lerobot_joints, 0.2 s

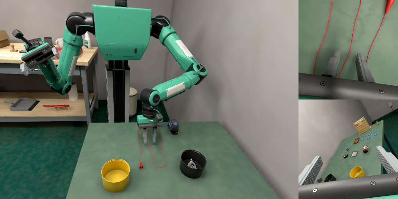R joints -5 19 33 143 -125 60 14, 485 -373 1191, 97 24 -7, 18 -88 -44, 110. L joints 57 19 -80 88 -134 80 63, 610 28 850, 25 -2 -97, -9 -100 0, 32. Torso joints 732. Camera 1178 -208 1396, -82 31 -47, 32 94 7
{"right_j1.pos": -5.3, "right_j2.pos": 18.9, "right_j3.pos": 33.1, "right_j4.pos": 143.0, "right_j5.pos": -125.0, "right_j6.pos": 60.3, "right_j7.pos": 13.5, "right_grip.pos": 100, "left_j1.pos": 57.0, "left_j2.pos": 19.4, "left_j3.pos": -80.5, "left_j4.pos": 87.9, "left_j5.pos": -134.0, "left_j6.pos": 80.0, "left_j7.pos": 63.0, "left_grip.pos": 29, "t1.pos": 731.9}

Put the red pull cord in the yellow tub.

{"right_j1.pos": -5.3, "right_j2.pos": 18.9, "right_j3.pos": 33.1, "right_j4.pos": 143.0, "right_j5.pos": -124.9, "right_j6.pos": 60.3, "right_j7.pos": 13.5, "right_grip.pos": 100, "left_j1.pos": 56.6, "left_j2.pos": 18.3, "left_j3.pos": -80.1, "left_j4.pos": 84.2, "left_j5.pos": -130.6, "left_j6.pos": 80.0, "left_j7.pos": 60.2, "left_grip.pos": 29, "t1.pos": 731.9}
